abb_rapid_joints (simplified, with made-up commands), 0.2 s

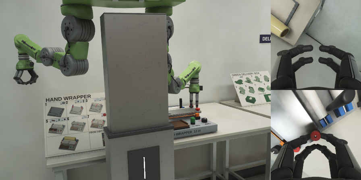R joints 58 -4 32 83 123 145 98, 292 -530 110, 0 1 -100, 83 -56 -1, 19, tips 18 -18 145, 18 17 146, -18 5 146, -18 -5 146. L joints 35 17 76 21 117 151 26, 497 492 311, 0 0 -100, -57 82 0, 14, tips 18 15 131, 18 -15 131, -18 -15 130, -18 15 131. Torso joints 841. Base. Camera -980 281 462, 94 -30 -15, -31 -95 -4
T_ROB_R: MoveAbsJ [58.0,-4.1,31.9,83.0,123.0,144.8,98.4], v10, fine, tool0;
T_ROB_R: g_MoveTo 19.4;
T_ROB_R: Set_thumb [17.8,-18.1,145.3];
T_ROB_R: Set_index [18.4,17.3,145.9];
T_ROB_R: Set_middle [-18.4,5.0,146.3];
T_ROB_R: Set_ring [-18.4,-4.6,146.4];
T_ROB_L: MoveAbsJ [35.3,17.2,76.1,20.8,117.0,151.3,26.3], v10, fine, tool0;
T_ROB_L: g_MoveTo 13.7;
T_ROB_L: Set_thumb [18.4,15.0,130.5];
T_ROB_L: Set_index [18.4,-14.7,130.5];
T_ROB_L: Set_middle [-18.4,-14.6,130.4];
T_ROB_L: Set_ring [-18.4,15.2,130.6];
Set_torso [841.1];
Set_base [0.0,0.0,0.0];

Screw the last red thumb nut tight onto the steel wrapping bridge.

T_ROB_R: MoveAbsJ [58.6,-3.6,27.6,88.0,121.5,146.8,123.2], v100, fine, tool0;
T_ROB_R: g_MoveTo 4.5;
T_ROB_R: Set_thumb [18.0,2.4,135.9];
T_ROB_R: Set_index [18.4,-13.3,130.7];
T_ROB_R: Set_middle [-18.4,-26.0,126.0];
T_ROB_R: Set_ring [-18.4,27.3,125.5];
T_ROB_L: MoveAbsJ [35.2,17.1,76.3,20.7,117.0,151.3,26.3], v10, fine, tool0;
T_ROB_L: Set_thumb [18.4,15.3,130.5];
T_ROB_L: Set_index [18.4,-14.5,130.4];
T_ROB_L: Set_middle [-18.4,-14.7,130.3];
T_ROB_L: Set_ring [-18.4,15.3,130.5];
Set_base [0.0,0.2,0.0];
